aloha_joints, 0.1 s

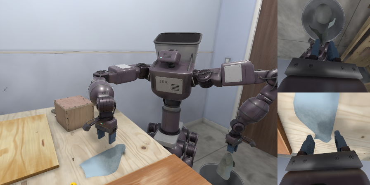R joints 102 47 -77 70 -90 84 -126, 796 -149 909, -1 0 -100, -16 -99 0, 60. L joints 69 104 -123 131 -158 29 -44, 274 468 699, 1 0 -100, 81 -59 0, 25. Torso joints 147. Camera 1365 260 1349, -88 -38 -29, -41 91 3
[1.196, 1.819, -2.142, 2.285, -2.758, 0.508, -0.763, 0.27, 1.777, 0.824, -1.335, 1.219, -1.567, 1.462, -2.198, 0.64, 0.147]

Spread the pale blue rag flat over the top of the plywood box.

[1.196, 1.818, -2.142, 2.284, -2.757, 0.508, -0.763, 0.70, 1.747, 0.724, -1.349, 1.016, -1.591, 1.411, -2.240, 0.64, 0.147]
